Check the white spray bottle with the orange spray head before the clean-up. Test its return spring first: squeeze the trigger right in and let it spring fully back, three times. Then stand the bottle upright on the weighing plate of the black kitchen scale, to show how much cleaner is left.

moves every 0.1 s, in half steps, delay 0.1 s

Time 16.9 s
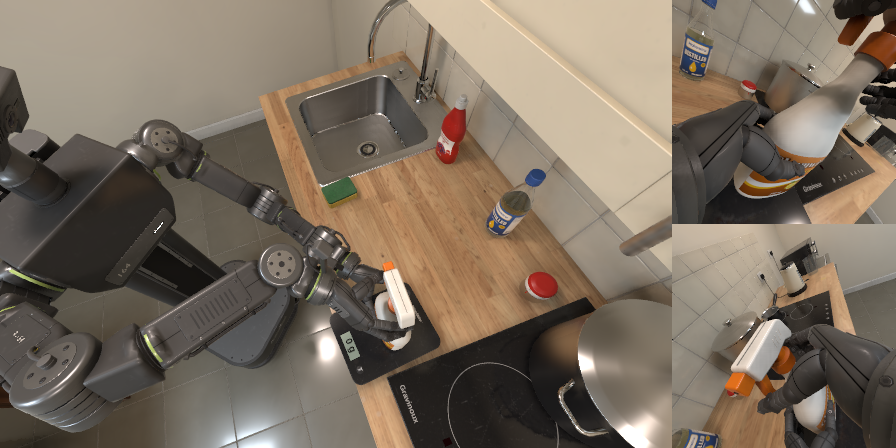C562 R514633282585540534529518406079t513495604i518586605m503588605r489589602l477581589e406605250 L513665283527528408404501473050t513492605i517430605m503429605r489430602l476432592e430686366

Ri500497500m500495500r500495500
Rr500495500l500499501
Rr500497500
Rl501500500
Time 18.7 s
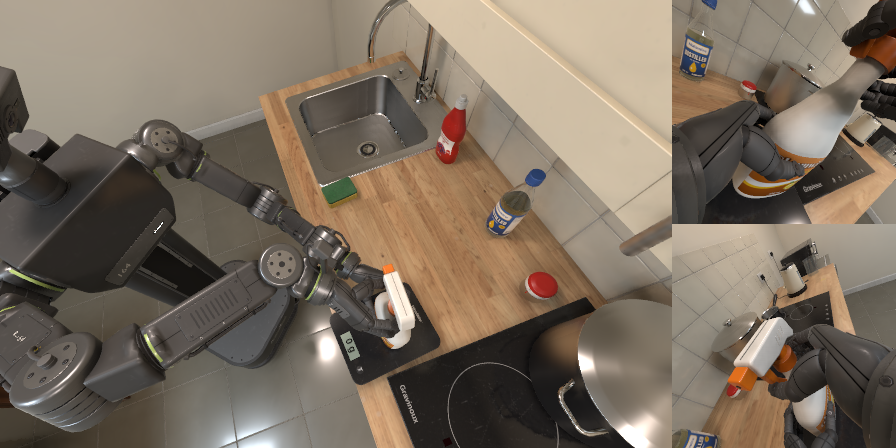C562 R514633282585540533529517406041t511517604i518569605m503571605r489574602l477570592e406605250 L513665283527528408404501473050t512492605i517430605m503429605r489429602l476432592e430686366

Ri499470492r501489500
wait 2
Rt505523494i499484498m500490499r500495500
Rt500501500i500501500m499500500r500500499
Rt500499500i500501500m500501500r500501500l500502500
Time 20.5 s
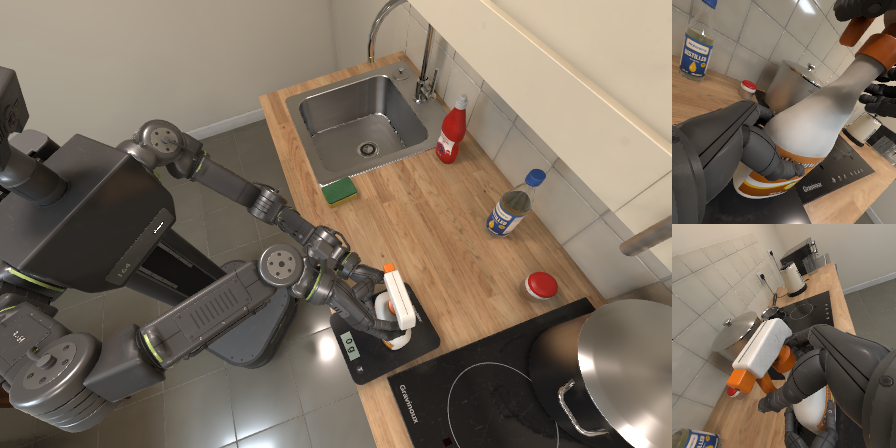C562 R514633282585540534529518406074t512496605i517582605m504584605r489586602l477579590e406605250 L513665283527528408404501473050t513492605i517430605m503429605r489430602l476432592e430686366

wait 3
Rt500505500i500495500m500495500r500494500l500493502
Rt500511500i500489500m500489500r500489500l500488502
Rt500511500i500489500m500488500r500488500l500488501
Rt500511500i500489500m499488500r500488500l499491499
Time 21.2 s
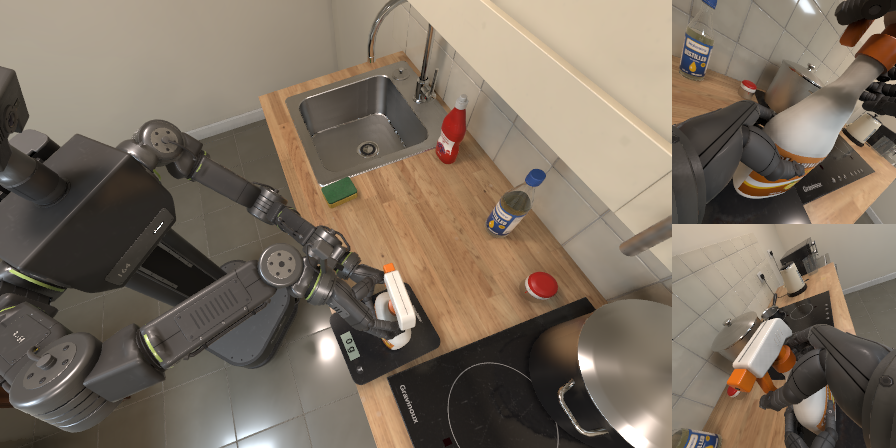C562 R514633282585540534529518406063t513501605i517576605m504577605r489577602l477573592e406605250 L513665283527528408404501473050t512492605i517430605m503429605r489430602l476432592e430686366

Rt501509500i500498500m499499499r500499500l499503499
Rt502529497i500490499m500496499r500497500
Rt505546488i500481497m500491498r500495500
Rt505548485i499476496m500486498r501492500
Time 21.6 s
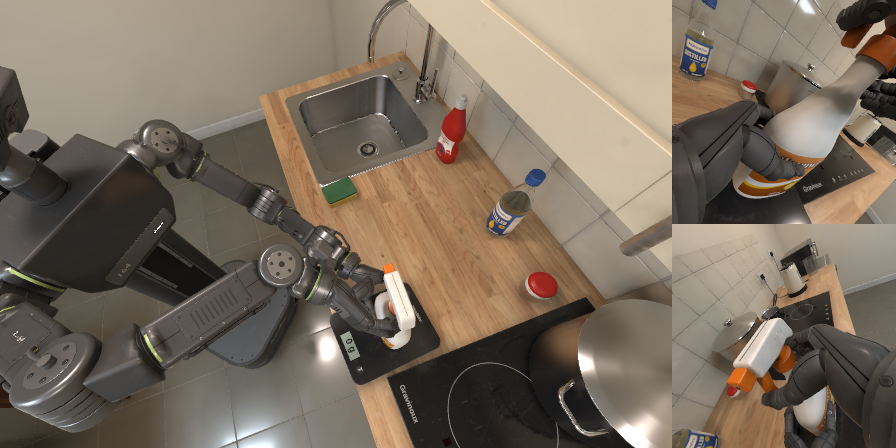C562 R514633282585540533529517406054t512505604i518571605m503573605r489575602l477569592e406605250 L513665283527528408404501473050t512492605i517430605m503429605r489429602l476432592e430686366

Rt506541483i499470492m500480496r501490499l500499500
Rt507540482i499469492m500478495l500494500
Rt508540481i499469491m500478495r500490499l500491500
Rt508541481r500490500
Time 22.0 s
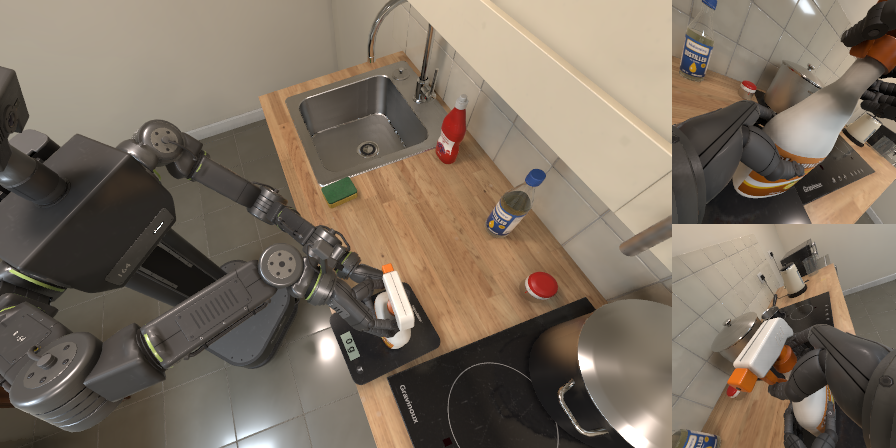C562 R514633282585540533529517406040t510516604i518568605m504570605r490573602l477568592e406605250 L513665283527528408404501473050t512492605i517430605m503429605r489429602l476432592e430686366

hold
hold
Rt504523494i499485497m500489498r500495500
Rt501500500i500500501m500499500r500500499l500501500
Rt500499500i500501500m500501500r500501500l500502500
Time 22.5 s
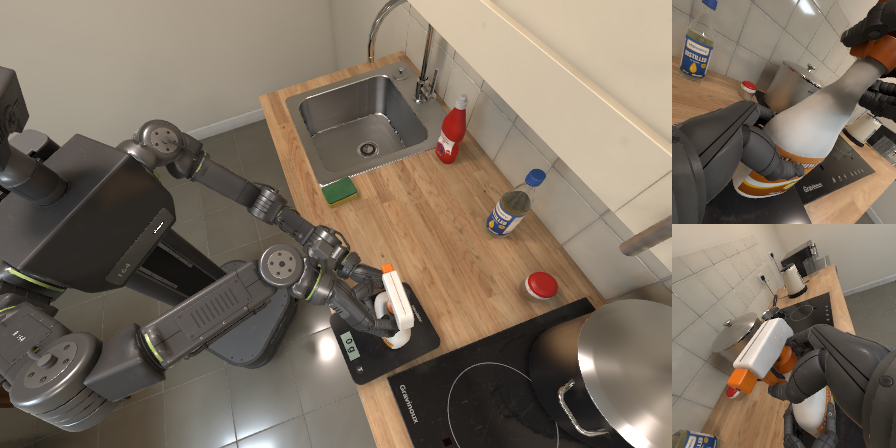C562 R514633282585540533529516406041t510515604i518567605m503570605r489572602l477562592e406605250 L513665283527528408404501473050t512492605i517430605m503429605r489429602l476432592e430686366

Rt501499500i500502500m500502500r500502500l500503500
Rt501504500i500500499m500501500r500501500l500503500
Rt501505500i500500499r500501500l500503500
Rt501498500i500505500m500506500r501506500l500511500
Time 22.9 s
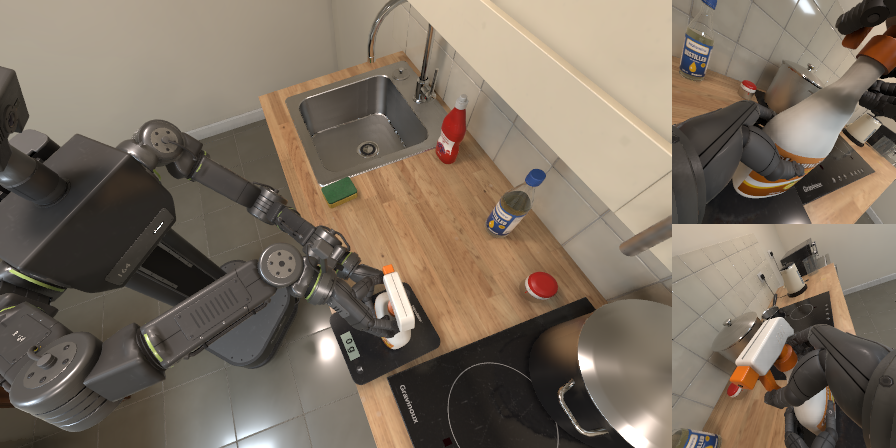C562 R514633282585540534529517406056t510505604i518573605m503575605r489577602l477565592e406605250 L513665283527528408404501473050t512492605i517430605m503429605r489429602l476432592e430686366

Rt502492500i499512500m500512500r501512500l501513499
Rt503485499i499515499m500518499r501515500l501514496
Rt502484498m500511499r500509500l500511495
Rt501491499i500506499m500504500r500502500
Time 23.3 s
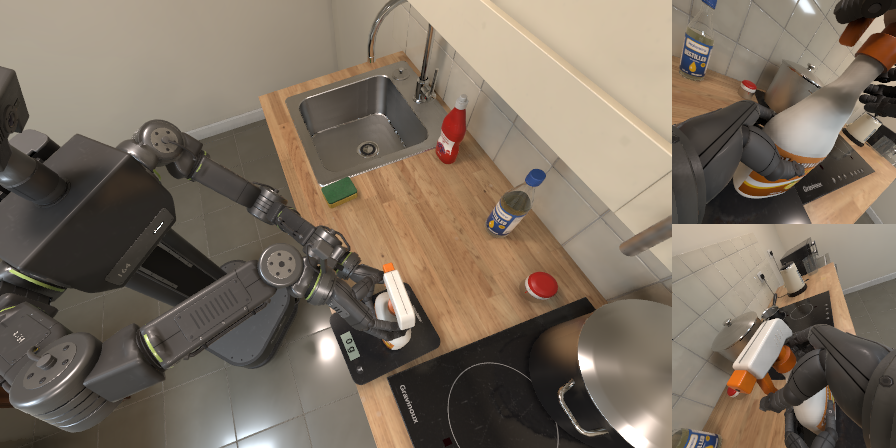C562 R514633282585540534529518406081t512495604i517586605m503590605r490591602l477579590e406605250 L513665283527528408404501473050t512492605i517430605m503429605r489429602l476432592e430686366

Ri500502500
Rm500498500l499506497
Rm500499500
hold
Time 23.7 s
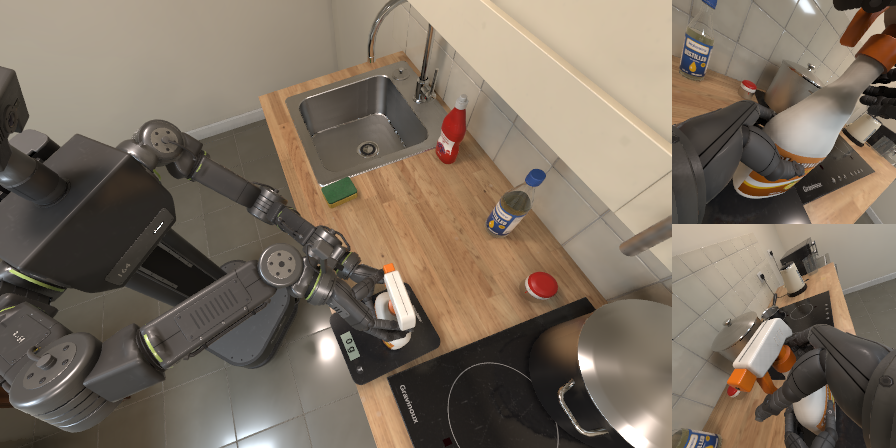C562 R514633282585540534529518406081t513489603i517589604m503590605r490590602l477585587e406605250 L513665283527528408404501473050t512492605i517430605m503429605r489429602l476432592e430686366

hold
R481492495
R466484488
R439472475
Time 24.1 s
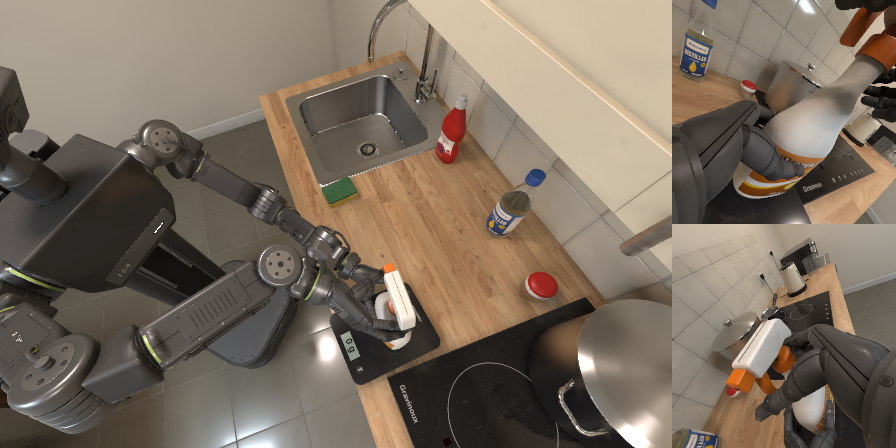C562 R513632282585540533529517406081t513489603i517588604m503590605r490590602l476588586e406605250 L513665283527528408404501473050t512492605i517430605m503429605r489429602l476432592e430686366

R419464465 L494496499
R405458453e436458424 L494504499498500500500
R399458441e427460420 L494516499496500499500
R400462433e421466421 L494528499494500499500
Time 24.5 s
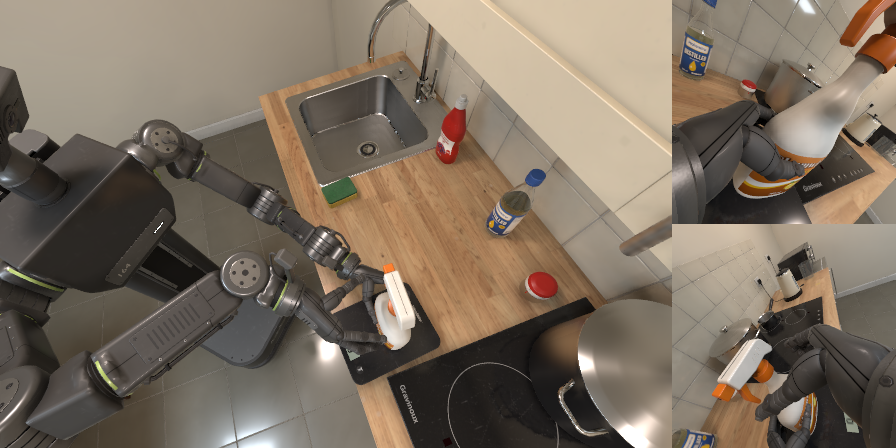C562 R500627276585540533529517406081t513489603i517588604m503590605r490590602l476588586e399599239 L513666283526527407404501473050t512492605i517430605m503429605r489429602l476432592e430686366

R408466433 L494534499494500499500e487510504
R425474444 L496530499e493506507
R444480460 L496524501m502515496r500507500l500504500e501502508
R465488478 Le503500507
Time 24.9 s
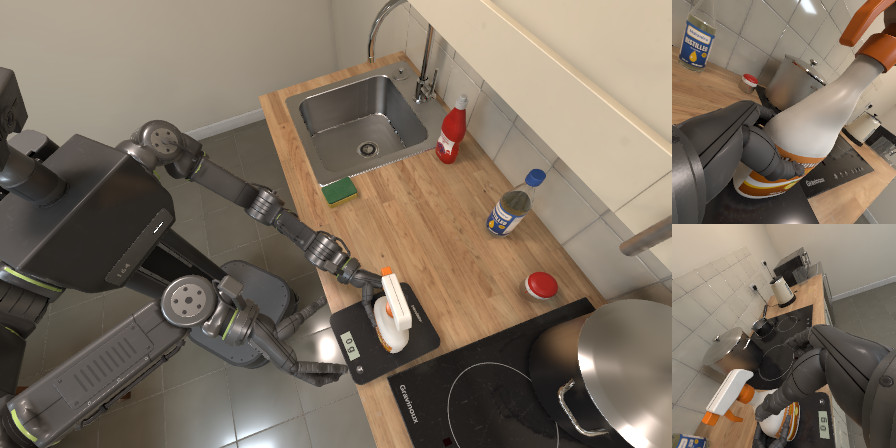C562 R486622265585540534529517406081t513489603i517588604m503590605r490590602l476588586e386594227 L513671282526525407404501473050t512492605i517430605m503429605r489429602l476432592e428687366

R481492491 L497504504
hold
hold
hold
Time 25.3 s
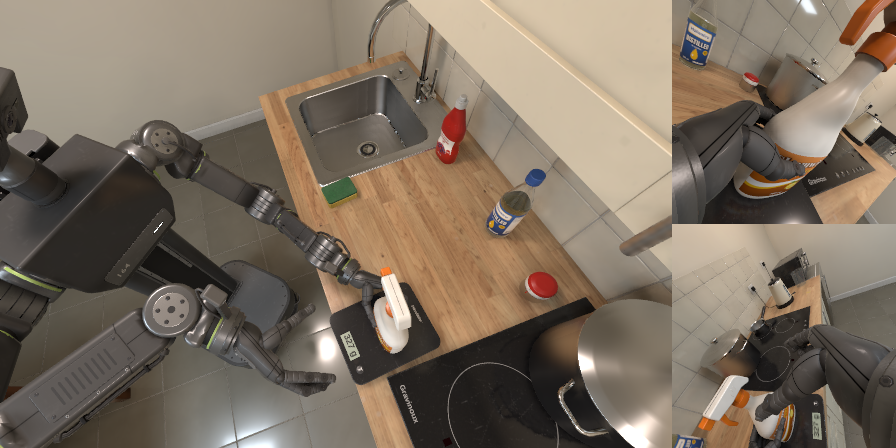C562 R483621263585540534529518406081t513489603i517588604m503590605r490590602l476588586e382594224 L513673282527524407404501473050t513492605i517430605m504430605r489430602l476433592e428688367

hold
hold
R500498502
hold
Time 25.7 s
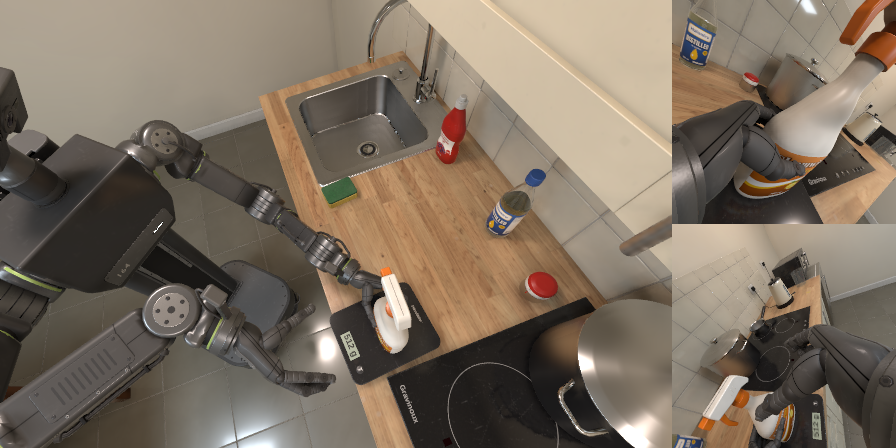C562 R483621263585540534529518406081t513489603i517588604m503590605r490590602l476588586e382594224 L513673282527525407404501473050t514492605i518430605m504430605r489430602l477433592e428688367

Lt503452480m501514497
hold
hold
L498500500t501473495i500513499m500507499r500503500l500502500
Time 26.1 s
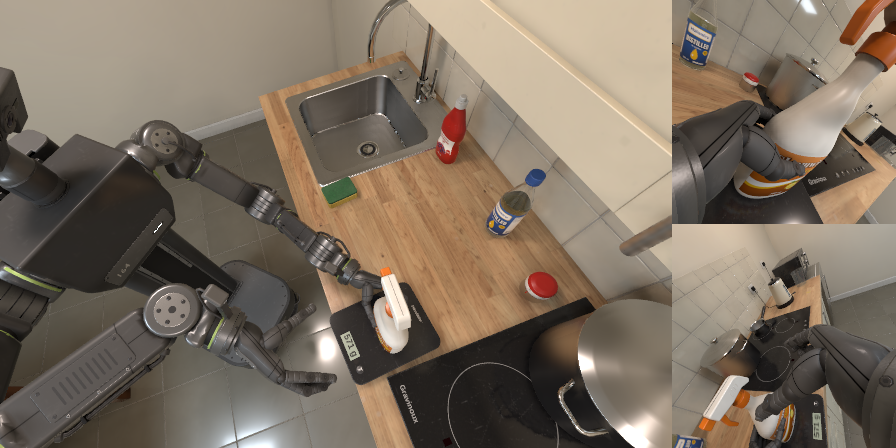C562 R484621263585540534529518406081t513489603i517588604m503590605r490590602l476588586e382594224 L512673282527525407404501473050t513492605i518430605m504430605r489430602l477432592e428688367

Lt501500500i500500501m500501500r500501500l500501500
Lt500501500i500499500m500499500r500499500l500499500
Lt500501500i500498500m500498500r500498500l500498500
Lt500501500i500498500m500498500r500497500
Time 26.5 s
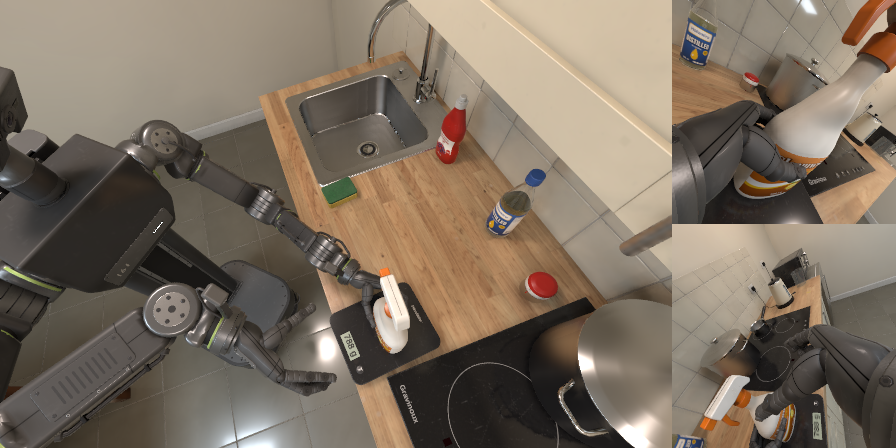C562 R484621263585540534529518406081t513489603i517588604m503590605r490590602l476588586e382594224 L513673282527524407404501473054t513495604i518429606m504429605r489429602l477432591e428688367

Lt500501500i500497500m500497500r500497500l500497500
L498498502t500507499i500492500m500492500r500492500l500492499
Lt500510499i500489500m500487500r500487500l500488498
Lt500513499i500487498m500486500r500485500l500487496
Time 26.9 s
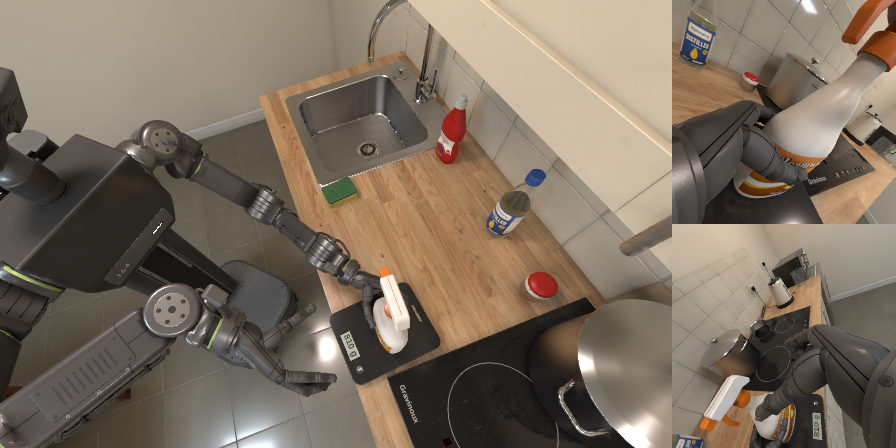C562 R484621263585540534529518406081t513489603i517588604m503590605r490590602l476588586e382594224 L513673282527524407404501473064t513499604i518422606m504423605r489423603l477425591e428688367

Lt499511499i500491498l500489495
hold
Lt500502500
hold
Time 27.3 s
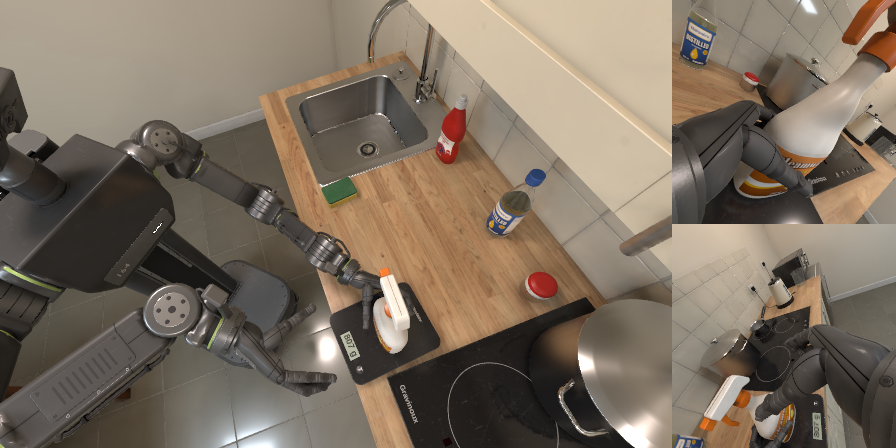C562 R484621263585540534529518406081t513489603i517588604m503590605r490590602l476588586e382594224 L513673282527524407404501473081t512512603i518412605m504411605r489410602l477413586e428688367

hold
L497498508
L492496521
L486492542
L480488566
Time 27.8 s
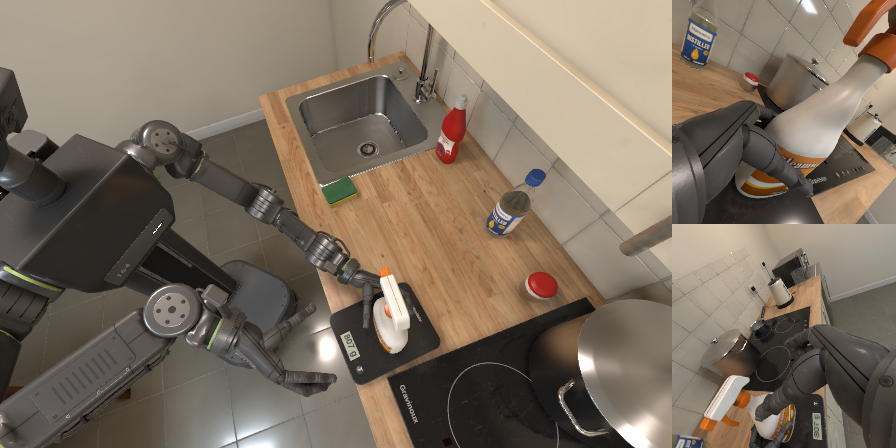C562 R484621263585540534529518406081t513489603i517588604m503590605r490590602l476588586e382594224 L512673283527524407404501473081t513511603i518412605m504411605r489410602l477412586e428688368

L475482585
L472474599e489500594
L470466600e491492598
L471458594e493486594
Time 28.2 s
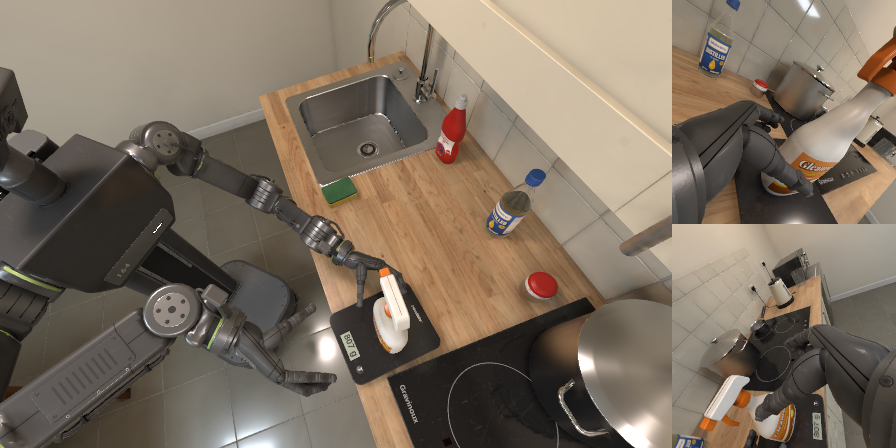C562 R484621263585540534529518406081t513489603i517588604m503590605r490590602l476588586e382594224 L508670298527525407404501472081t513511603i518412604m504411605r489410602l477412586e425689384

L473460581e494484580
L481466562e497486562
L487476540
hold
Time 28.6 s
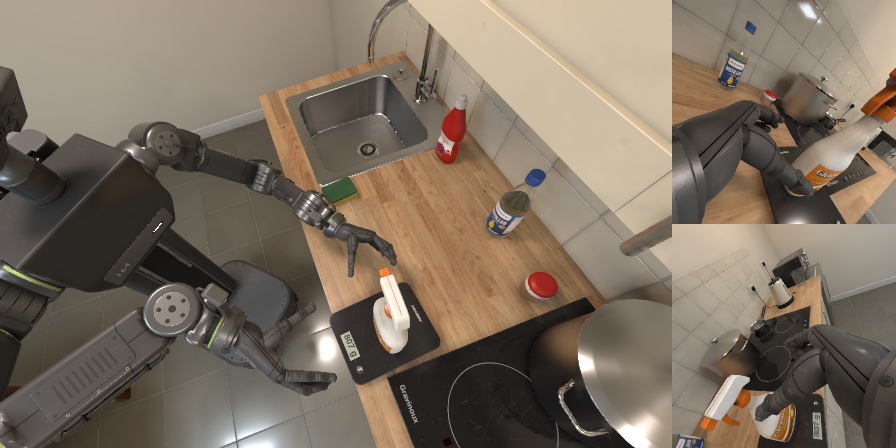C562 R484621263585540534529517406081t513489603i517588604m503590605r490590602l476588586e382594224 L505664310527524407404501473081t513511603i518412604m504411605r489410602l477412586e424687394

hold
hold
L498498502
hold
hold
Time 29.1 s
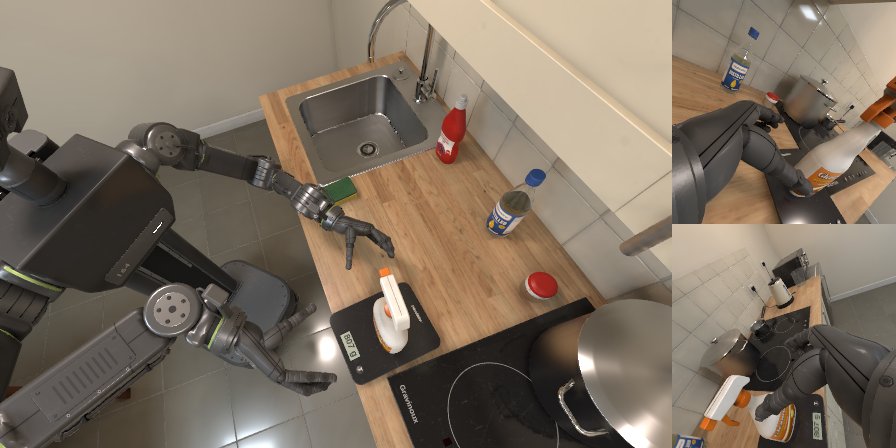C562 R484621263585540534529518406081t513489603i517588604m503590605r490590602l476588586e382594224 L504663312527524407404501473081t513511603i518412604m504411605r489410602l477412586e424687397

hold
hold
L500498500
hold
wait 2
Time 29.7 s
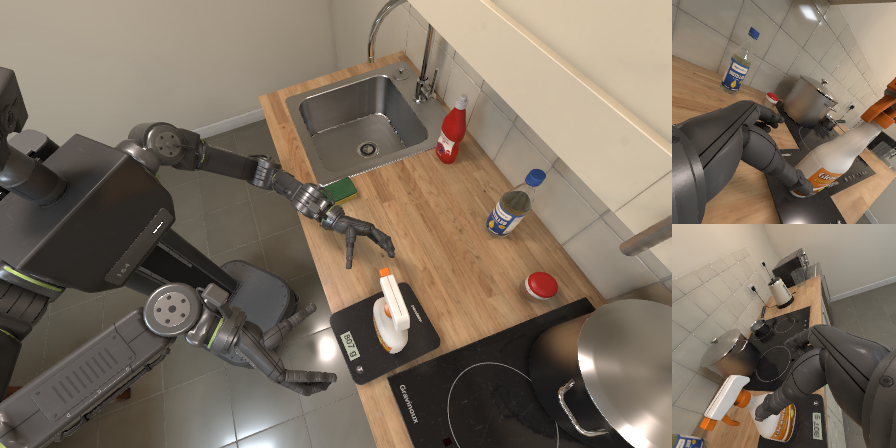C562 R484621263585540534529518406081t513489603i517588604m503590605r490590602l476588586e382594224 L504663312527524407404501473081t513511603i518412604m504411605r489410602l477412586e424686397

hold
hold
hold
hold
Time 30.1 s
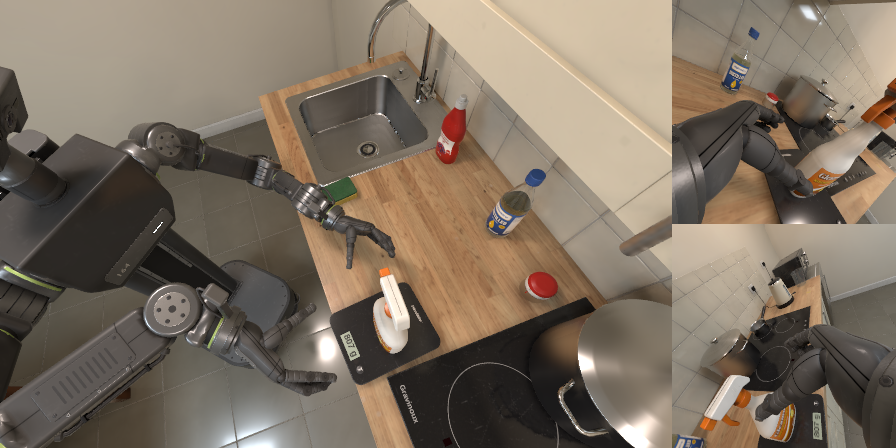C562 R484621263585540534529518406081t513489603i517588604m503590605r490590602l476588586e382594224 L504663312527524407404501473081t513511603i518412604m504411605r489410602l477412586e424686397

hold
hold
hold
hold
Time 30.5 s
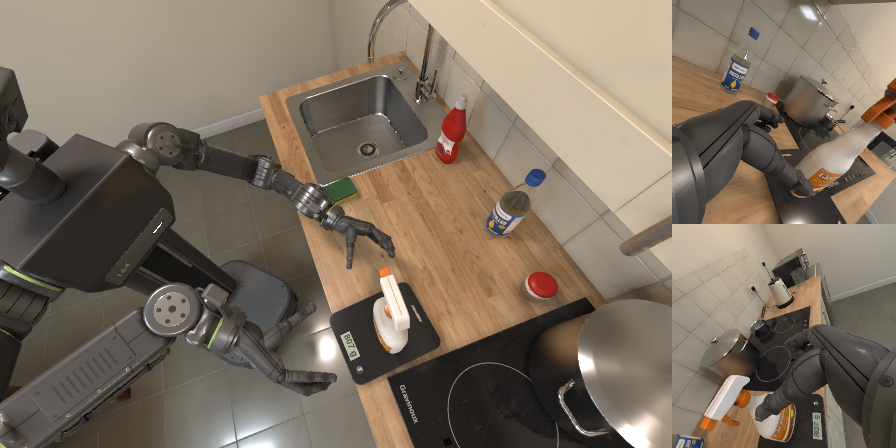C562 R484621263585540534529518406081t513489603i517588604m503590605r490590602l476588586e382594224 L504663312527524407404501473081t513511603i518412604m504411605r489410602l477412586e424686397

done
